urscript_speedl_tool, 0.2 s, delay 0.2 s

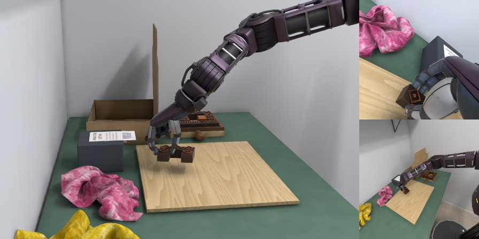R -34 375 1073, 0 100 0, -99 0 13, 22, tips 12 22 104, 20 57 105, 5 57 105, -8 34 50, -17 33 45. Base. Camera 1224, 0 27 96, 100 -1 0

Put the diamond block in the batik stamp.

speedl(in_tool([-0.207, -0.160, -0.015, 0.01, 0.03, -1.17]), a=5)
rq_move(231)
set_thumb([0.000, 0.000, 0.000])
set_index([0.000, 0.000, 0.000])
set_middle([0.000, 0.000, 0.000])
set_ring([0.001, 0.004, -0.008])
set_little([-0.001, 0.005, -0.008])
set_base([0.000, 0.000, 0.00])
